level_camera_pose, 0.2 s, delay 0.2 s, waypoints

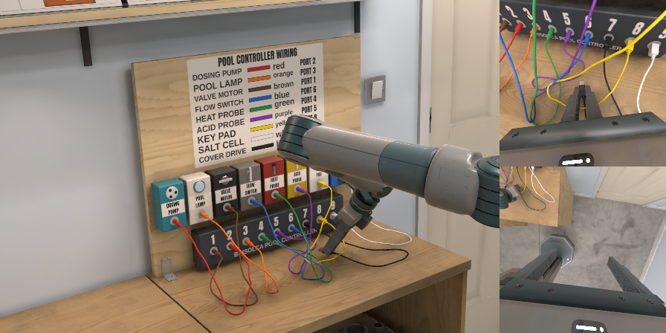R 766 224 1731, 0 100 0, 85 0 53, 128. L 182 749 1679, -45 83 32, 57 0 82, 14. Base. Camera 783, -2 29 96, 100 5 0
R692556683500600500585500553128 L545687670455583532557500582014 B500500500

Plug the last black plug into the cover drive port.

L556680670457583536563500577007
